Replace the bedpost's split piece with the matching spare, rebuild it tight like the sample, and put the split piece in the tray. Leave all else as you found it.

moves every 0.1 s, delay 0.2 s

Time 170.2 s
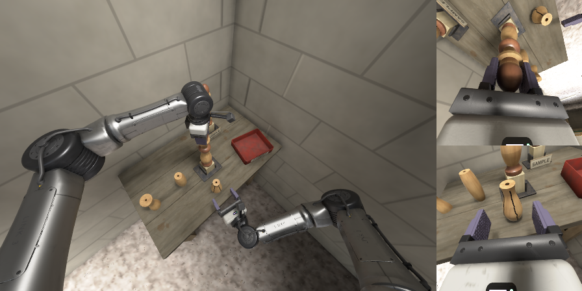C558 R503663291450517585586500551080e600625270 L484613332500600499468500405040e414572290 E496558

L500500499501558500500
L500500499500558499500
L500500499500558499500
L500500498500558499500e498498499
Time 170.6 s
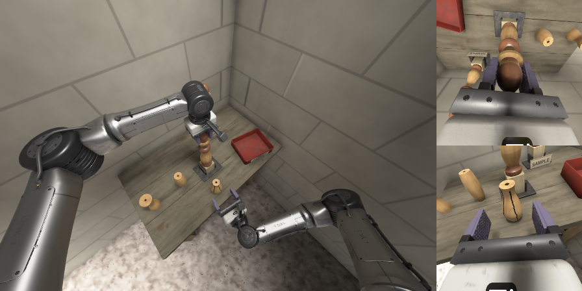C558 R503663291450517585586500551080e600625270 L484612332500600500411499454040e414570290 E496558

L500500498500558499500
L499500498500558499500
L499500498500558499500e498497500
L499500499500558499500
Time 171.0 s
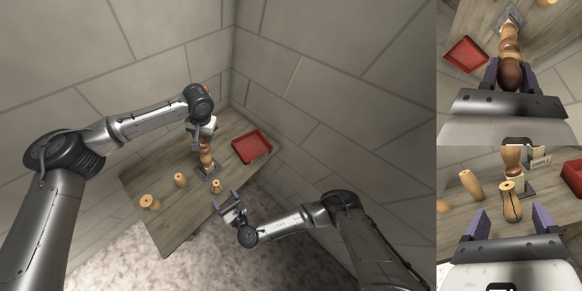C558 R503665291450517585586500551080e600625270 L484614332499600500412500547040e414572290 E496558

L499500499500558499500
L499500499499558499500
L498500499499558500500e498499499
L498500499499558500500
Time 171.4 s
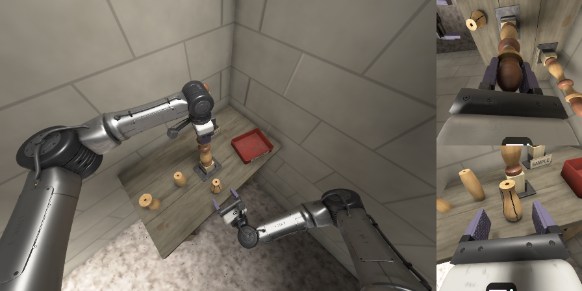C558 R503663291450517585586500551080e600625270 L485612332500600500480500598040e414570290 E496558

L498500499499558500500
L498500500499558500500e500499500
L498500500500558500500
L500501499500560500500
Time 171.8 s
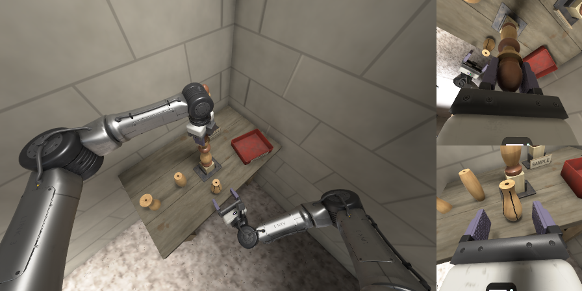C558 R503664291450517585586500551080e600625270 L484613331500600500552500585040e414571290 E496558

Re500501500 L501501497500561500500e500497500
L501501497500561500500
L499501501500560500500
L499501500500551500500
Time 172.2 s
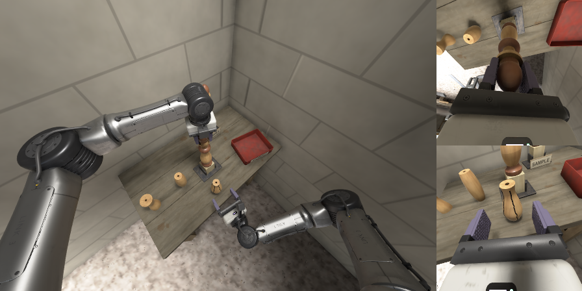C558 R503664291450517585586500551080e600625270 L484613332500600500599500517040e414570290 E496558

L499501499500531500490
L499501499500515500490
L499501500500506500490
hold
